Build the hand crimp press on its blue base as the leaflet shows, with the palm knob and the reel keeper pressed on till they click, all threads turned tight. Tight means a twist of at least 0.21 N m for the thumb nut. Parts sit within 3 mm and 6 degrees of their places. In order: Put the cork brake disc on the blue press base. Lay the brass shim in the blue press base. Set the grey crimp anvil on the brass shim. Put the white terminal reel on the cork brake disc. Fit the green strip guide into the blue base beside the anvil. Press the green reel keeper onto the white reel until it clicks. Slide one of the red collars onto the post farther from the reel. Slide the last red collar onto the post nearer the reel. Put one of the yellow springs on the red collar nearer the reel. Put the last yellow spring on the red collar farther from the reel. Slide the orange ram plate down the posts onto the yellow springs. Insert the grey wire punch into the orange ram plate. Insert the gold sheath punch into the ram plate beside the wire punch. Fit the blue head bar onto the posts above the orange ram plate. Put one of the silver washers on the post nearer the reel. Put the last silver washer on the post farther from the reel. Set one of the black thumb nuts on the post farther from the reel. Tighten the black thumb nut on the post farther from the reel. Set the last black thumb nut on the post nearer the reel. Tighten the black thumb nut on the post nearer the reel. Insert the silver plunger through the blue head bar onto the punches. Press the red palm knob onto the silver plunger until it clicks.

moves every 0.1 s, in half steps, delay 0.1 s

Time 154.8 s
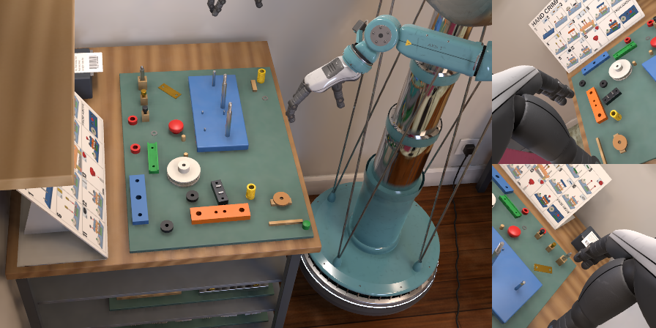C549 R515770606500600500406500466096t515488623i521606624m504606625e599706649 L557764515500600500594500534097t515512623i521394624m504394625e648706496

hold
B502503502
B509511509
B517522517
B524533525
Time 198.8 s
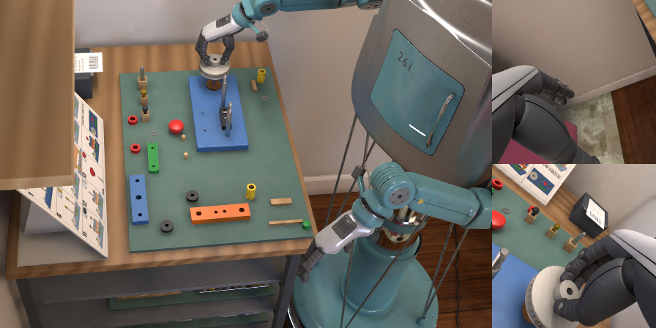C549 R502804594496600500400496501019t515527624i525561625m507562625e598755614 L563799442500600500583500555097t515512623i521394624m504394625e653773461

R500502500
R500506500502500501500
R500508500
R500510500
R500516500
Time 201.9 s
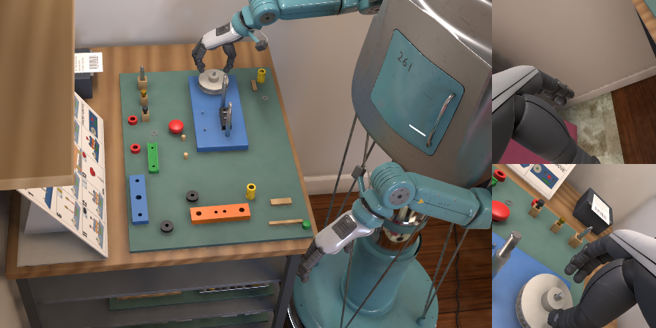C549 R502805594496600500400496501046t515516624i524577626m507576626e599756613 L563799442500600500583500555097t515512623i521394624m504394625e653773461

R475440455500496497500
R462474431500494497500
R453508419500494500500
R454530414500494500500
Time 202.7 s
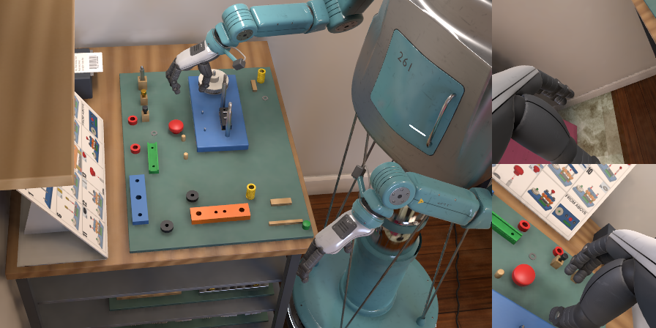C549 R487805566497600500400497494044t515517624i524577626m507576626e578764602 L563799442500600500583500555097t515512623i521394624m504394625e653773461

R453534413
R453534413499494502500
R453536413499494502500
R455534417500494500500
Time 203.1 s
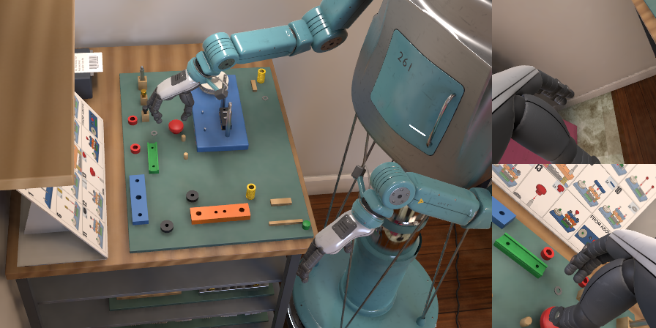C549 R477813547497600500401497490045t515517624i524577626m507576626e567768588 L563799442500600500583500555097t515512623i521394624m504394625e653773461

R458532423500494500500
R468532439
R483536465
R493528486
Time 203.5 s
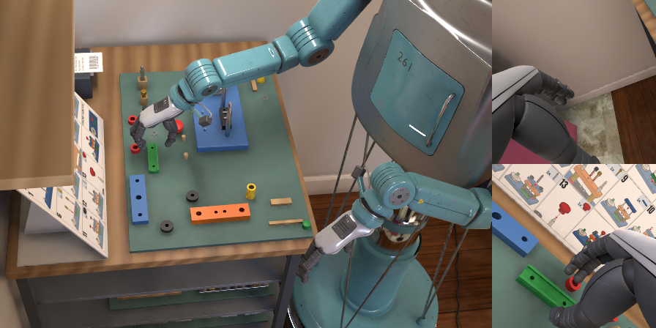C549 R469821532497600500401497487045t515517624i524577626m507576626e557767572 L563799442500600500583500555097t515512623i521394624m504394625e653773461

R498514499
R500504500
hold
hold
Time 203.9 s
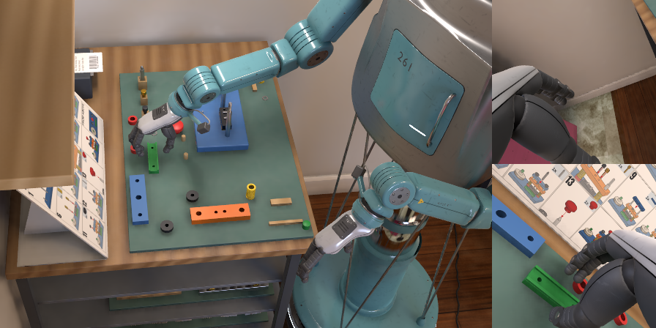C549 R469823532497600500401497487045t515517624i524577626m507576626e557767572 L563799442500600500583500555097t515512623i521394624m504394625e653773461

R496510499t500502500i499496499m500496499
R493520496500498500500t500504500i499493499m500494499
R494526495
R497524497t500504500i500496500m500495500
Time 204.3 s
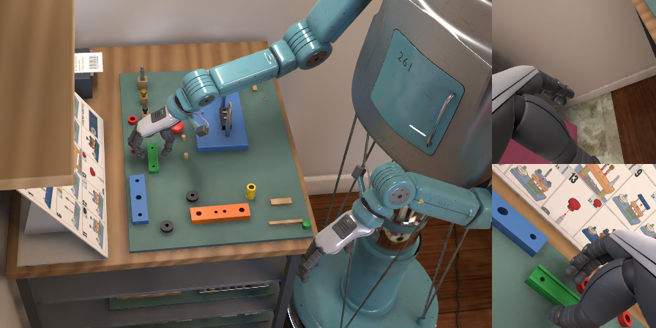C549 R468825531497600500401497486038t515519624i524572625m507572625e556767571 L563799442500600500583500555097t515512623i521394624m504394625e653773461

R500514500t500504500i500496500m500496500
Rm500496500
Rt500504500i500496500m500496500
Rt500504500i500496500m500496500
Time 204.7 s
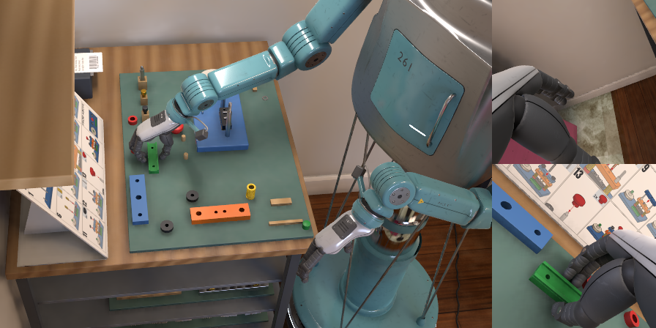C549 R468828531497600500401497486028t515524624i523567625m507567625e556767570 L563799442500600500583500555097t515512623i521394624m504394625e653773461

Rt500504500i500496500m500496500
Rt500504500i500496500m500496500
Rt500504500i500496500m500496500
Rt499500500i500501500m499500500
Rt500507498i500498499m499498499
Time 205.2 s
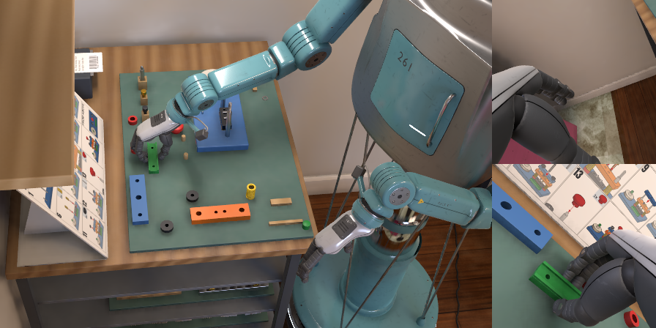C549 R468828531496600500401496486021t515527625i524563625m507563625e556767570 L563799442500600500583500555097t515512623i521394624m504394625e653773461

R500488500t501514496i499495498m499495497
R500464500t502519494i499492497m500492496
R509444511t501517495i499492498m500492497
R529440530i499491498m500491497
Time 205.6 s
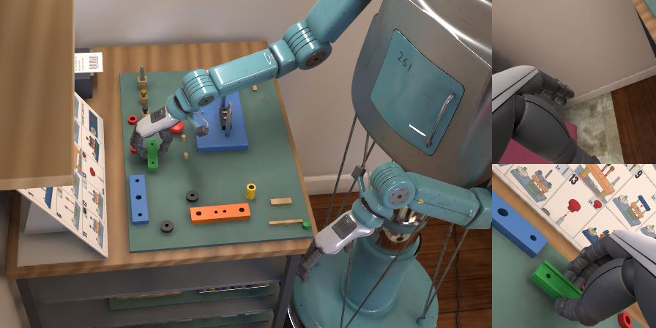C549 R468823531496600500401496486019t516529624i524563625m506563624e556767571 L563799442500600500583500555097t515512623i521394624m504394625e653773461

R553454552498500499500
R569476567
R577492576e571500583
R580498578
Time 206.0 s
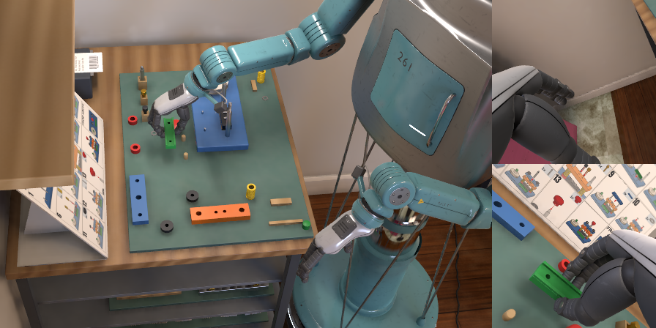C549 R479815543496600499401496486019t515529624i524563625m507563625e566768582 L563799442500600500584500555097t515512623i521394624m504394625e653773461

R577498576500498497500
R570498569
R553508552
R529526530500500500500
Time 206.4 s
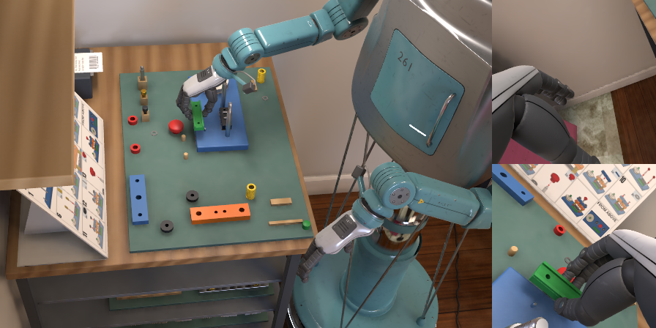C549 R495815558497600499401497485019t515529624i524562625m507562625e581766599 L563799442500600500584500555097t515512623i521394624m504394625e653773461

R511530512
hold
R502504501
hold
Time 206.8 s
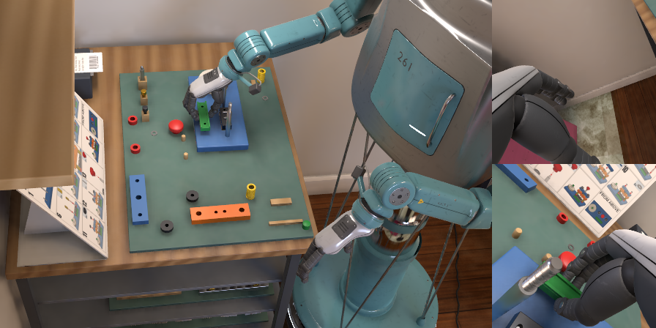C549 R497819560497600499401497485019t515529624i524562625m507562625e585765601 L563799442500600500583500555097t515512623i521394624m504394625e653773461

hold
R501502498499500502500
R501506498497498503500
R500510500
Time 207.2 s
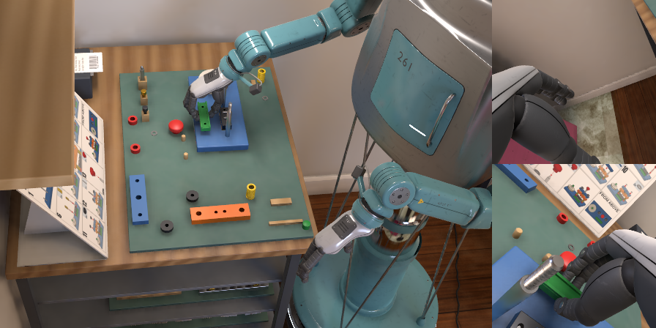C549 R497819560497600498401496485019t515529624i524562625m507562625e586765601 L563799442500600500583500555097t515512623i521394624m504394625e653773461

R500512500
R498512499
R500512500
R500508500
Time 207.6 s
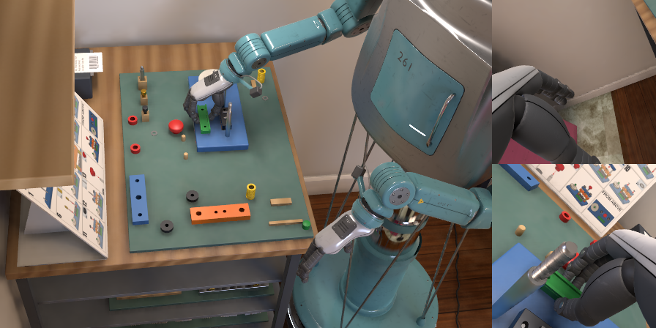C549 R497822560496600498401496484019t515529624i524563625m507562625e586765601 L563799442500600500583500555097t515512623i521394624m504394625e653773461

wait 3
Rt501509498i499496499m500496499
Rt500501500i500499500m500499500
Rt500499500i500501500m500501500
Rt500498500i500502500m500502500
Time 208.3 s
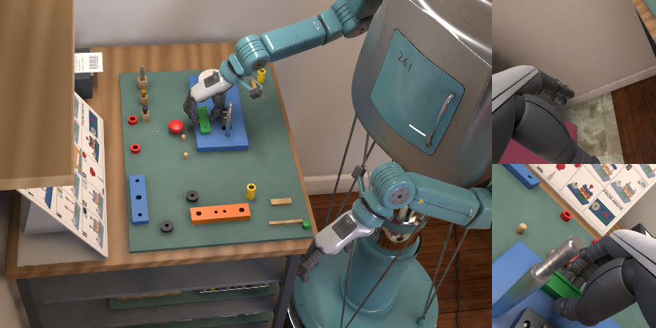C549 R497822560496600498401496484020t515528624i524563625m507563625e586765600 L563799442500600500583500555097t515512623i521394624m504394625e653773461

Rt500498500i500503500m500502500
Rt500498500i500503500m500503500
Rt500494500i500507500m500507500
Rt500496500m500507500
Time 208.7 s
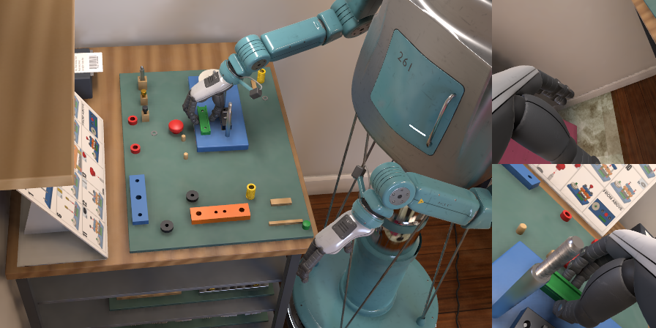C549 R497822560496600498401496484028t515524624i524567626m507567625e586765600 L563799442500600500583500555097t515512623i521394624m504394625e653773461

Ri500505500
hold
hold
hold
R500486500
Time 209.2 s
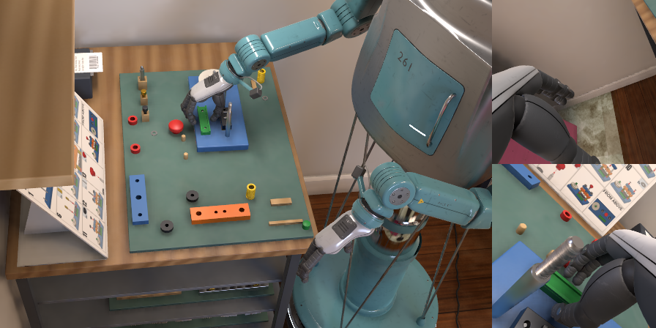C549 R497822560496600498401496484036t515521624i524572626m507572625e586765600 L563799442500600500583500555097t515512623i521394624m504394625e653773461

R500460500
R500430500
R500404500
R501390498
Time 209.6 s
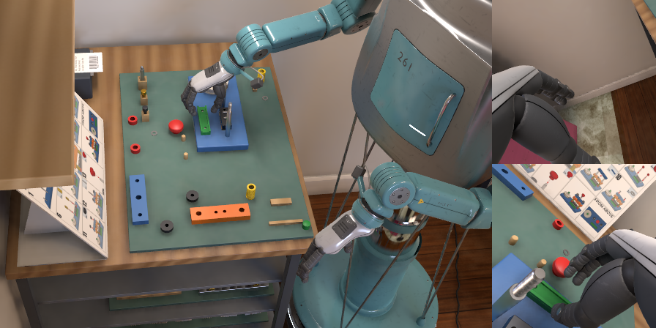C549 R497812560496600498401495484036t515521624i524572626m507572625e586764602 L563799442500600500583500555097t515512623i521394624m504394625e653773461

R501386498
R514404483500490500500
R536438454501472498500
R555478431501458498500
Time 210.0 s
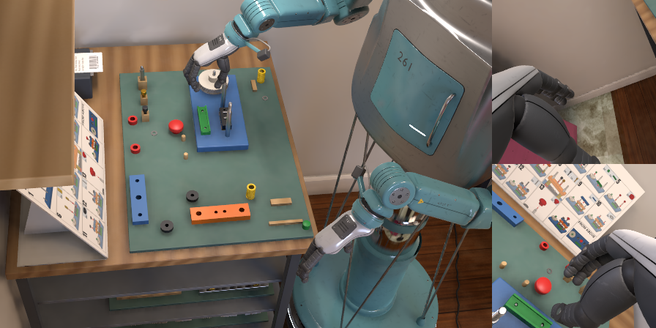C549 R499791558495600497402495479036t515521624i524572626m507572625e582761607 L563799442500600500583500555097t515512623i521394624m504394625e653773461

R566510419500450500500
R571528416500448500500
R571532416500446500500
R569532415498446499500
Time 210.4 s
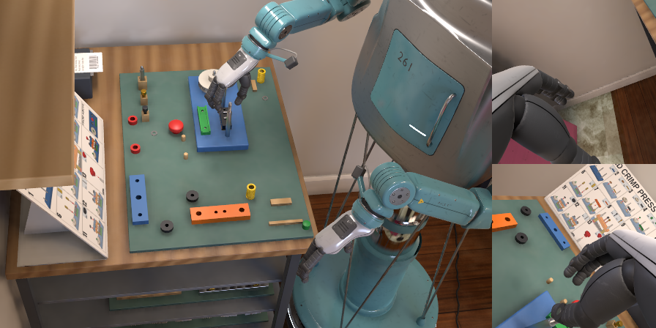C549 R515793539497600497419496442036t515521624i524572626m507572625e582760610 L563799442500600500583500555097t515512623i521394624m504394625e653773461

R571534413498446499500
R571534413500446500500
R571534413500446500500
R569532415498448499500
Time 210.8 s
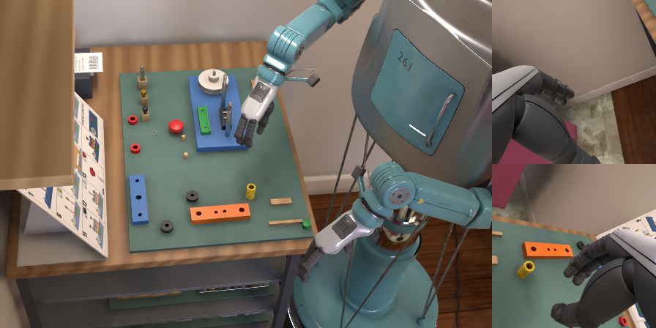C549 R531800521498600497447496415036t515521624i524572626m507572625e577761607 L563799442500600500583500555097t515512623i521394624m504394625e653773461

R569532415498448499500
R571534413500446500500
R569534412500446500500
R568532413498448499500
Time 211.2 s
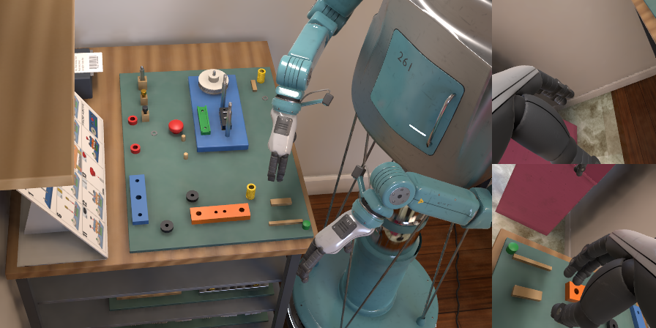C549 R544807505499600497478497403036t515521624i524572626m507572625e572764600 L563799442500600500583500555097t515512623i521394624m504394625e653773461

R568530416498448499500
R558534428500456500500
R541540448500468500500
R523544470498482499500
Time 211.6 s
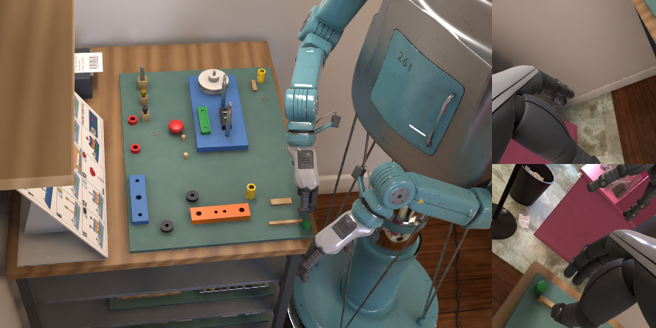C549 R557814489500600497512497401036t515521624i524572626m507572625e566768586 L563799442500600500583500555097t515512623i521394624m504394625e653773461

R508548488
R501538498
R500518500500500500500
R500504500
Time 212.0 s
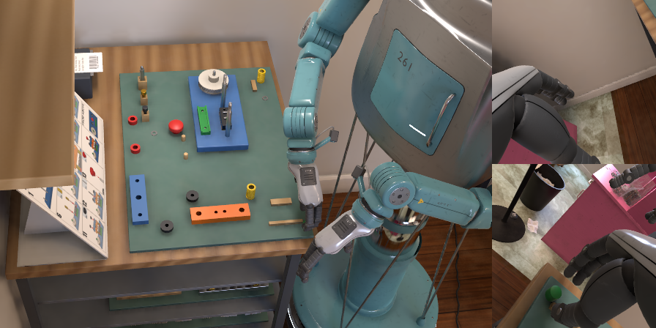C549 R559822487501600497517496401036t515521624i524572626m507572625e565769582 L563799442500600500583500555097t515512623i521394624m504394625e653773461

hold
hold
R504510495t500505500i500494500m500495500
R508522491
R506526492t500505500m500495500
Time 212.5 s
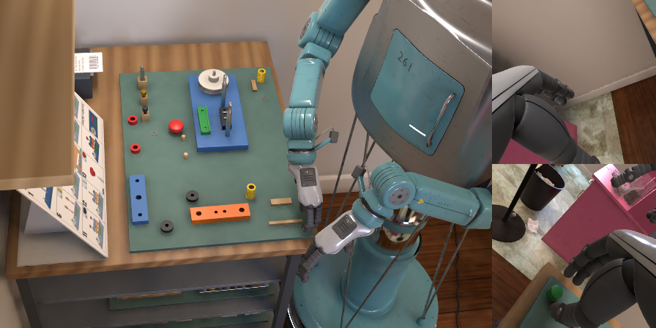C549 R559823487501600497517496402035t515522624i524571626m507572625e566769581 L563799442500600500583500555097t515512623i521394624m504394625e653773461

R503524497t500504500i500494500m500495500
R500516500t500504500i500494500m500495500
Rt500504500i500494500m500495500
Rt499504500i500494500m500494500
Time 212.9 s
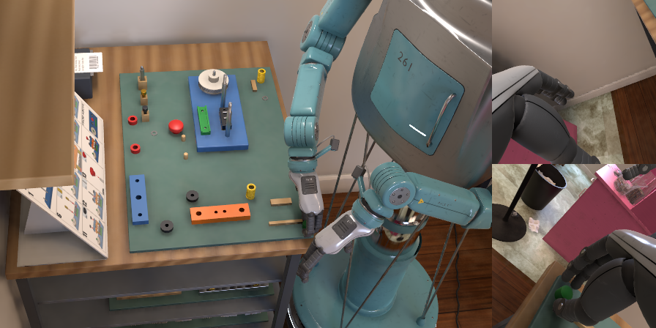C549 R560828486501600497517497401021t516528624i524563626m507565626e567769580 L563799442500600500583500555097t515512623i521394624m504394625e653773461

Rt499504500i500494500m500494500
Rt499504500i500494500m500494500
Rt499500500i500498500m500494500
Rt499504499i499497499m499498499
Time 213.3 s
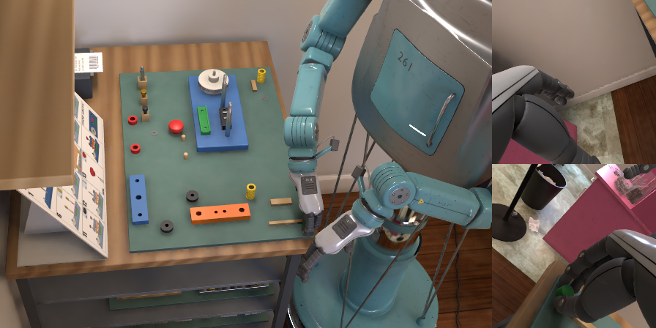C549 R560828486501600497517496401013t517530625i524558626m507558626e567769580 L563799442500600500583500555097t515512623i521394624m504394625e653773461

R500500500t499510497i499495498m499497498
Rt500516495i498493497m499495496
R500488500t499513496i499494498m500496498
R499466502i499494498m500495498e505500504
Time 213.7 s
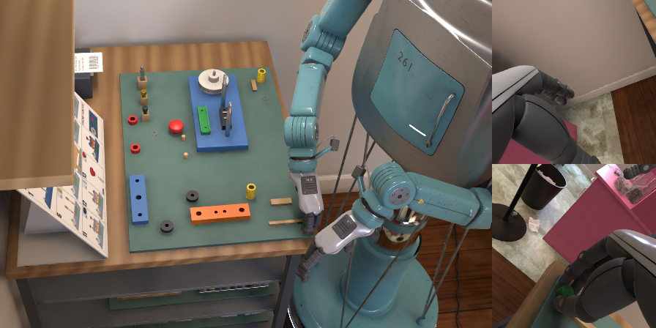C549 R560827486501600497517497401010t517532624i524556626m506557625e567769580 L563799442500600500583500555097t515512623i521394624m504394625e653773461

R491454516500508500500e509498521
R479454540500524500500
R466460565500538500500t501512497i498493498m500494497
R459464583500546500500
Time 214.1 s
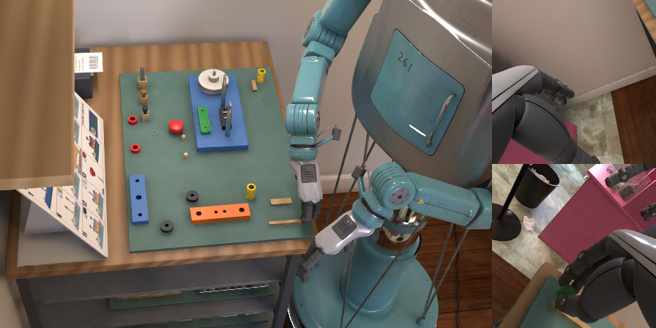C549 R558820490500600496509496401010t515532624i524556626m506558626e569769585 L563799442500600500583500555097t515512623i521394624m504394625e653773461

R455468590500550500500t502514496i498493497m499493497
R451468592500550500500t502516495i498492497m499492497
R451468592502550501500
R451468592502552501500e555474552
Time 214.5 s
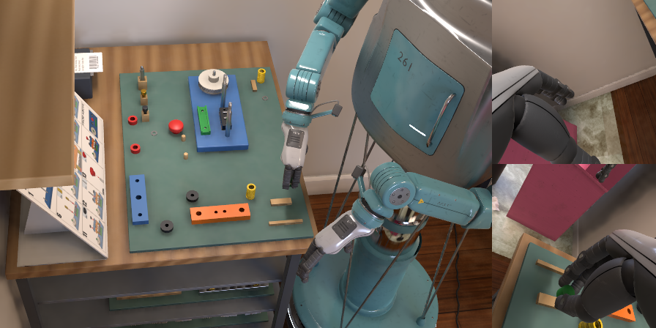C549 R547811510499600496471496405009t516532624i524556626m506557625e579763604 L563799442500600500584500555097t515512623i521394624m504394625e653773461

R452468593501552498500e559474545
R454468592501552498500e556474536
R451468592502552501500e552476531
R451470592502552501500e550480521
